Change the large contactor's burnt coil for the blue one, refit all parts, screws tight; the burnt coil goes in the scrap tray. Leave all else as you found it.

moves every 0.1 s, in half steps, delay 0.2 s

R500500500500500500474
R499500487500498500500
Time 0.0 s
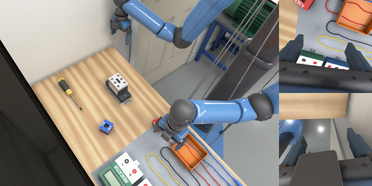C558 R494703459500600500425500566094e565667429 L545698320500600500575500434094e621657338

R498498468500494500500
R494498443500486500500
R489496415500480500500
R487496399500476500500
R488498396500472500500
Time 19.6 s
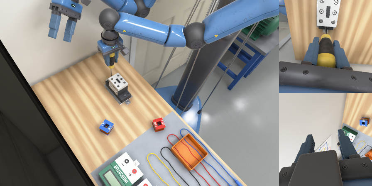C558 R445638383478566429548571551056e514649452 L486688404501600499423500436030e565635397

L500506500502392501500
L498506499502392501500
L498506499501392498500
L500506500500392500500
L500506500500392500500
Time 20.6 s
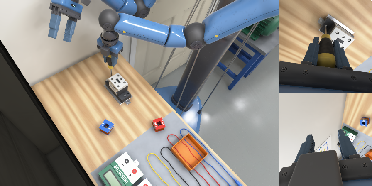C558 R445638383478566429548571551056e514649452 L485688404500600501592500462030e565635397

L502506499502392501500
L502506499502392501500
L502506501502392501500
L502506501500392500500
L502506501500400500500
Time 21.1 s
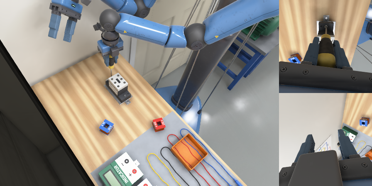C558 R445638383478566429548571551056e514649452 L486688403499600500574501568030e565636397

L500506500502438501500
hold
L500506500500496500500
hold
hold
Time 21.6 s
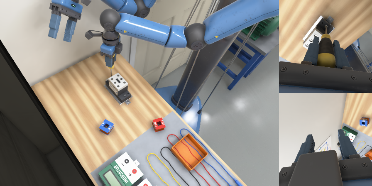C558 R445638383478566429548571551056e514649452 L486688403499600499534501594030e565636397

L500500500
L500494500502508501500
L498492499500546500500
L498494499500586500500
L500496500500604500500
L500498500500608500500
L499500502500608500500
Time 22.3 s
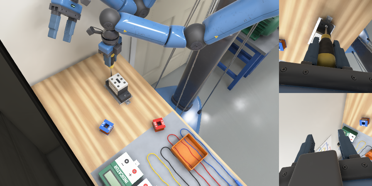C558 R444638383478566429548571551056e514649452 L485687403499600500564501577030e565636397

L499500502500608500500
L499498502500608500500
L499498502500608500500
L501500502500608500500
L502500501500608500500
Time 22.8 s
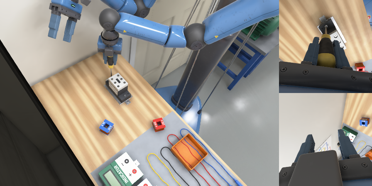C558 R444638383478566429548571551056e514649452 L485687404499600501597501474030e565635397

L502498501500608500500
L502498501500608500500
L502500501500608500500
L502500501500608500500
L502498501500608500500
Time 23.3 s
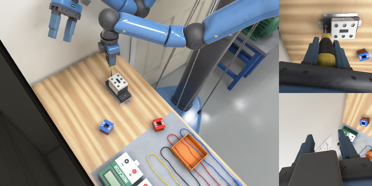C558 R444638383478566429548571551056e514649452 L485687404500600501536501407030e565635397

L502498501500608500500
L502498501499608502500
L502500501499608502500
L502500501498608499500
L502498499498608499500
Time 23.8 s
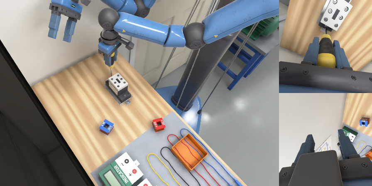C558 R444638383478566429548571551056e514649452 L486687404501600501438501422030e565635397

L502498499500608500500
L502500499500608500500
L501500498500608500500
L500500500500600500500
L500504500500562500500
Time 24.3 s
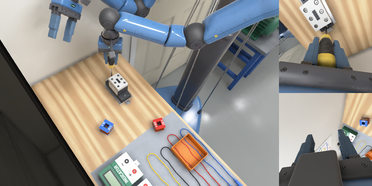C558 R444638383478566429548571551056e514649452 L486687404501600499401501514030e565635397

L500508500500512500500
L500506500500456500500
L502506501500412500500
L502506501500394500500
L499504502500392500500
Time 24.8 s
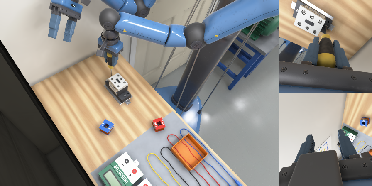C558 R445638383478566429548571551056e514649452 L486688404500600499407501537030e565635397

L499504502500390500500
L499504502500390500500
L500504500500390500500
L500504500502390501500
L500504500502390501500
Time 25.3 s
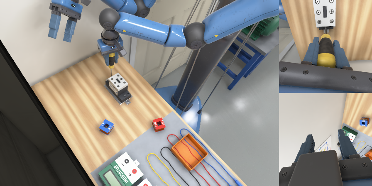C558 R445638383478566429548571551056e514649452 L486688404501600499420500439030e565635397

L500504500500390500500
L498504499501390498500
L498504499501390498500
L500504500500392500500
L500504500500392500500
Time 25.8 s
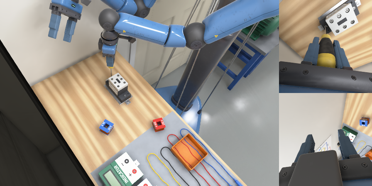C558 R445638383478566429548571551056e514649452 L485688404501600501512501401030e564634397

L501504498500390500500
L501504498500390500500
L501504498500390500500
L501504498500390500500
L502504499500390500500
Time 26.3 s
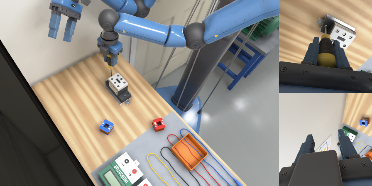C558 R445638383478566429548571551056e514649452 L485688404500600501587500450030e565635397

L502504499500390500500
L502504499500390500500
L502504499500390500500
L502504501500390500500
L502504501500396500500
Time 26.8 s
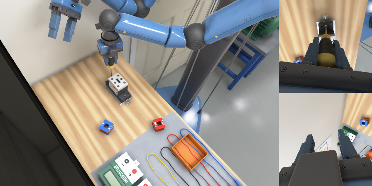C558 R444638383478566429548571551056e514649452 L485688403499600500587500550030e565635397

L502504501500436500500
L500504500500478500500
hold
hold
L500498500
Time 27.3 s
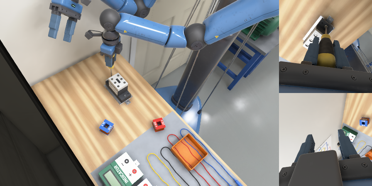C558 R444638383478566429548571551056e514649452 L486688403499600499534501594030e565636397

L501494498500506500500
L500494500500546500500
L500496500500586500500
L499496502500604500500
L499498502500608500500
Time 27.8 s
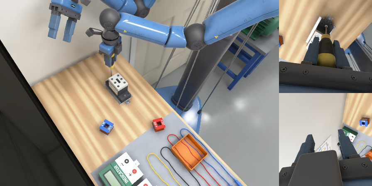C558 R444638383478566429548571551056e514649452 L486687403499600500564501577030e566636397

L499500502500608500500
L500498500500608500500
L500498500500608500500
L499500502500608500500
L499500502500608500500
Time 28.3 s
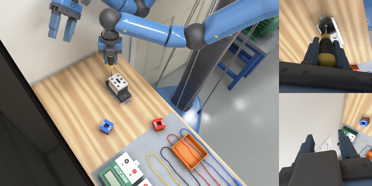C558 R444638383478566429548571551056e514649452 L485687403499600500600501494030e565635397

L501498502500608500500
L502498501500608500500
L502498501500608500500
L502500501500608500500
L502500501500608500500
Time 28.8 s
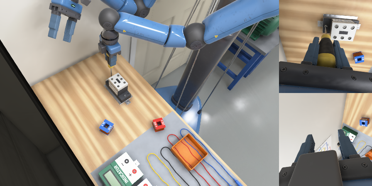C558 R444638383478566429548571551056e514649452 L485687404500600501536501407030e565635397

L502498501500608500500
L502498501500608500500
L502498501500608500500
L502500501500608500500
L502500501500608500500
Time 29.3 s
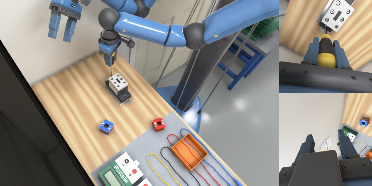C558 R444638383478566429548571551056e514649452 L486687404501600501438501422030e565635397

L502498499499608502500
L502498499499608502500
L502500499500608500500
L500500500500608500500
L498500499500600500500
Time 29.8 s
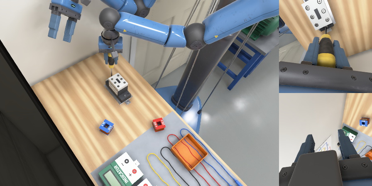C558 R444638383478566429548571551056e514649452 L486687404501600500401501514030e565635397

L500504500500562500500
L500508500499514502500
L502508501500456500500
L502506501500412500500
L502506501500394500500
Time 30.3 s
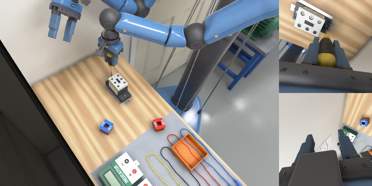C558 R445638383478566429548571551056e514649452 L486688404500600499411501546030e565635397

L499504502501390498500
L499504502501390498500
L500504500500390500500
L500504500500390500500
L500504500500390500500
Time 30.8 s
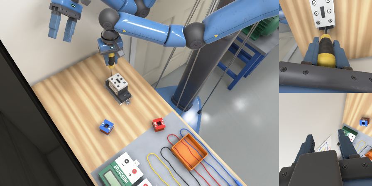C558 R444638383478566429548571551056e514649452 L486688404501600500415501448030e565635397

L500504500500390500500
L500504500500390500500
L500504500500390500500
L500504500500390500500
L500504500500390500500
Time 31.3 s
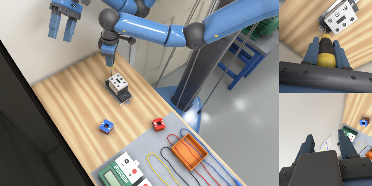C558 R444638383478566429548571551056e514649452 L486688404501600500491500400030e565635397

L499504498502390501500
L499504498502390501500
L501504498500390500500
L500504500500390500500
L501504498500390500500
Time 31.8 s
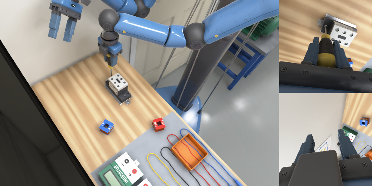C558 R445638383478566429548571551056e514649452 L485688404500600501587501451030e565635397

L501504498500392500500
L501504498500390500500
L502504499500390500500
L502504499500390500500
L502504499500390500500
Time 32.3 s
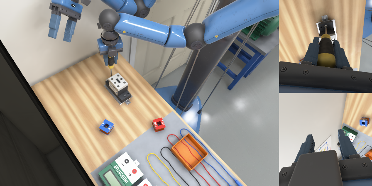C558 R445638383478566429548571551056e514649452 L485688403500600500591500541030e565635397

L502504501500398500500
L502504501500436500500
L500504500500476500500
hold
hold
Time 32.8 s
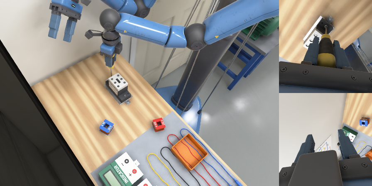C558 R445638383478566429548571551056e514649452 L486688403499600500535501594030e565636397

L500498500
L500494500500508500500
L500494500500546500500
L500496500500586500500
L500498500500604500500
L499498502500608500500
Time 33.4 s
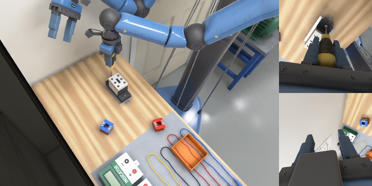C558 R444638383478566429548571551056e514649452 L485687403499600500556501583030e565636397

L499498502500608500500
L499498502500608500500
L500498500500608500500
L500500500500608500500
L501500502500608500500
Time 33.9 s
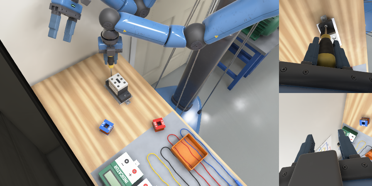C558 R444638383478566429548571551056e514649452 L485687404499600500600501505030e565635397

L501498502500608500500
L501498502500608500500
L502500501500608500500
L502500501500608500500
L502498501500608500500
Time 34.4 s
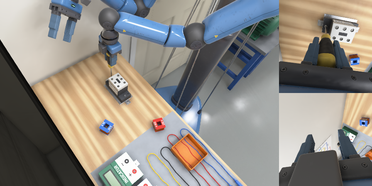C558 R444638383478566429548571551056e514649452 L485687404500600501554501416030e565635397

L502498501500608500500
L502498501500606500500
L502500501500608500500
L502500501500608500500
L502498501500608500500
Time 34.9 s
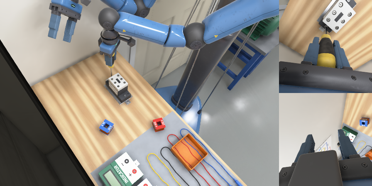C558 R444638383478566429548571551056e514649452 L486687404501600501456501410030e565635397

L502498499500608500500
L502500499499608502500
L501500498499608502500
L501498498500608500500
L501498498500600500500
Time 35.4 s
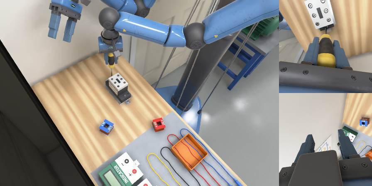C558 R444638383478566429548571551056e514649452 L486687404500600499400500503030e565635397

L500504500500562500500
L500510500500514500500
L500508500500456500500
L502506501500412500500
L501506502500394500500
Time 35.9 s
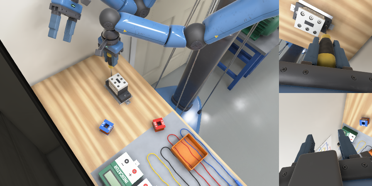C558 R444638383478566429548571551056e514649452 L486688404500600499415500553030e565635397

L499504502501392498500
L499504502501390498500
L499504502500390500500
L502504501500390500500
L500504500500390500500
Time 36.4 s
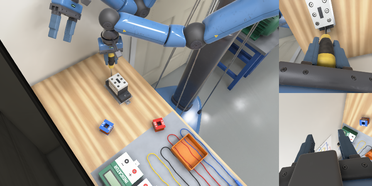C558 R444638383478566429548571551056e514649452 L486688404501600500406501467030e565635397

L500504500500390500500
L500504500500390500500
L500504500500390500500
L500504500500390500500
L500504500502390501500
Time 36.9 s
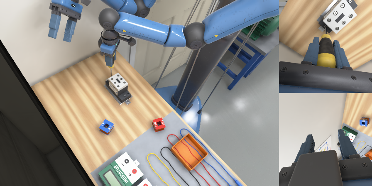C558 R444638383478566429548571551056e514649452 L486688404500600500491500400030e565635397

L501504498502390501500
L499504498500390500500
L498504499500390500500
L501504498500390500500
L501504498500390500500
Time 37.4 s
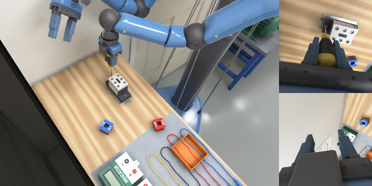C558 R445638383478566429548571551056e514649452 L485688404500600501575501434030e565635397

L501504498500390500500
L502504499500390500500
L502504499500390500500
L502504499500390500500
L502504499500388500500
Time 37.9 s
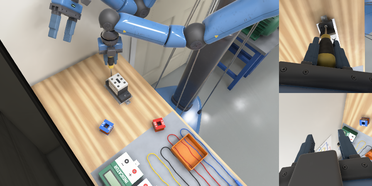C558 R444638383478566429548571551056e514649452 L485688403499600500595500531030e565635397

L502504501500396500500
L502504501500436500500
L500504500500478500500
hold
hold
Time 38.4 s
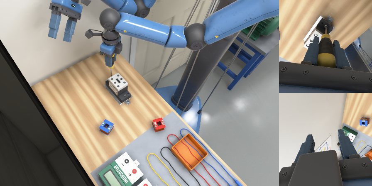C558 R445638383478566429548571551056e514649452 L486688403499600500536501593030e566636397

L500498500
L500494500500506500500
L500494500500546500500
L500496500500586500500
L500498500500604500500
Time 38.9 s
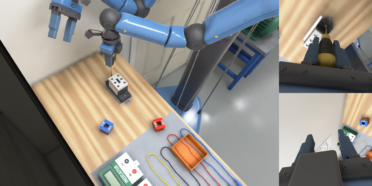C558 R444638383478566429548571551056e514649452 L485687403499600500548501588030e565636397

L500498500500608500500
L499498502500608500500
L499498502500608500500
L499498502500608500500
L499500502500608500500
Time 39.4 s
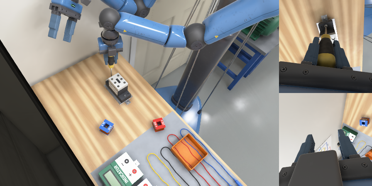C558 R444638383478566429548571551056e514649452 L485687403499600500599501515030e565635397

L501500502500608500500
L502498501500608500500
L502498501500608500500
L502500501500608500500
L501500502500608500500
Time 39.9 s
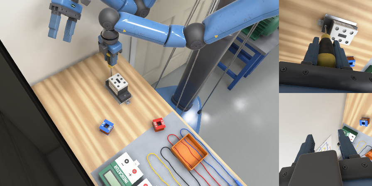C558 R444638383478566429548571551056e514649452 L485687404500600501555501416030e565635397

L502498501500608500500
L502498501500608500500
L502500501500608500500
L502500501500608500500
L502498501500608500500
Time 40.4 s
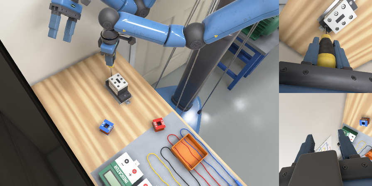C558 R444638383478566429548571551056e514649452 L486687404501600501455501411030e565635397

L502498499500608500500
L502498499499608502500
L502500499499608502500
L500500500500608500500
L500498500500608500500
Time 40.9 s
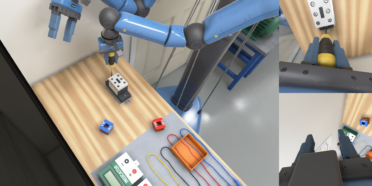C558 R444638383478566429548571551056e514649452 L486687404500600500400500493030e565635397

L501498498500600500500
L501506498500562500500
L500510500500514500500
L502508501500456500500
L502506501500412500500
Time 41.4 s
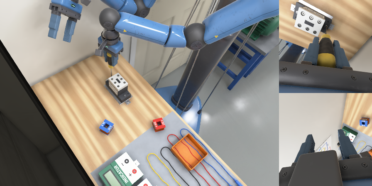C558 R444638383478566429548571551056e514649452 L486687404500600499418500558030e565635397

L502506501500394500500
L499504502501390498500
L499504502501390498500
L499504502501390498500
L501504502500390500500
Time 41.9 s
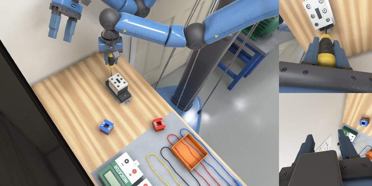C558 R444638383478566429548571551056e514649452 L486688404501600500403500477030e565635397

L502504501500390500500
L500504500500390500500
L500504500501390498500
L500504500501390498500
L500504500500390500500
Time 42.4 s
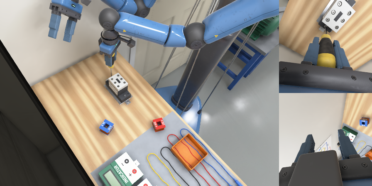C558 R445638383478566429548571551056e514649452 L486688404501600500481500402030e565635397

L500504500500388500500
L501504498502390501500
L501504498502390501500
L500504500500390500500
L500504500500390500500
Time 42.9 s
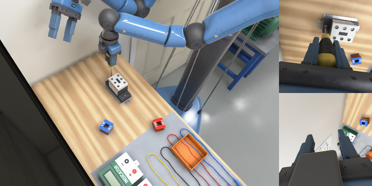C558 R445638383478566429548571551056e514649452 L485688404500600501568501426030e565635397

L501504498500390500500
L501504498500390500500
L501504498500390500500
L502504499500390500500
L502504499500390500500
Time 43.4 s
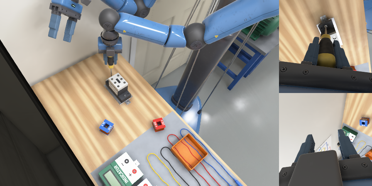C558 R444638383478566429548571551056e514649452 L485688403500600500598500521030e565635397

L502504499500390500500
L502504499500396500500
L502504501500434500500
hold
hold
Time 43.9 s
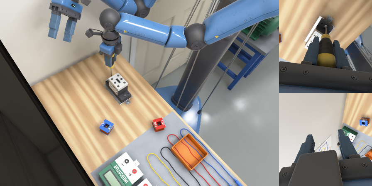C558 R445638383478566429548571551056e514649452 L486687403499600500536500593030e565636397

L500504500500498500500
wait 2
L500500500
L500494500500508500500
L500492500500546500500
L500496500500586500500
L500498500500604500500
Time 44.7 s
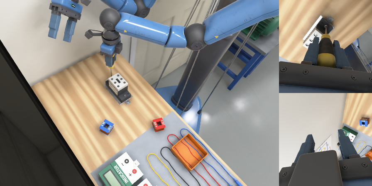C558 R444638383478566429548571551056e514649452 L486687403499600500537501593030e566636397

L499498502500608500500
L499498502500608500500
L499498502500606500500
L499500502500606500500
L500500500500608500500
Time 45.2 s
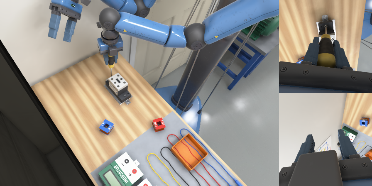C558 R444638383478566429548571551056e514649452 L485687404499600500599501515030e565635397

L502498501500608500500
L501498502500608500500
L501500502500610500500
L502500501500608500500
L502498501500608500500
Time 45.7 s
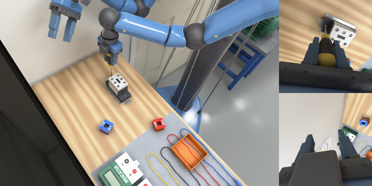C558 R444638383478566429548571551056e514649452 L485687404500600501571501429030e565635397

L502498501500608500500
L502498501500608500500
L502500501500608500500
L502500501500608500500
L502498501500608500500
